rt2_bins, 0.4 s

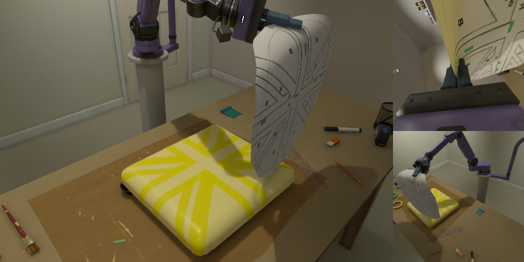R 624 -288 459, 96 21 -17, -19 8 -98, 6. Camera 750 -937 607, -41 73 -54, 87 49 1

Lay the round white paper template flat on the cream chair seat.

0 117 49 111 128 130 124 255
